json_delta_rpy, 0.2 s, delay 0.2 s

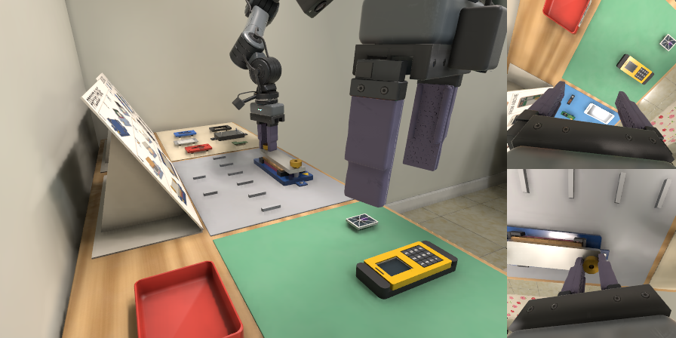R 264 -254 51, 0 0 -100, 9 -100 0, 27. L 549 327 216, 5 -3 -100, -98 -18 -4, 94. Base. Camera 776 464 311, -50 -79 -35, -83 55 -5

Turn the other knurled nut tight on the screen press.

{"right": {"position": {"x": 0.1, "y": 0.0, "z": -0.3}, "rotation": {"roll": 0.0, "pitch": 0.0, "yaw": -24.1}, "grip": 0.00}}
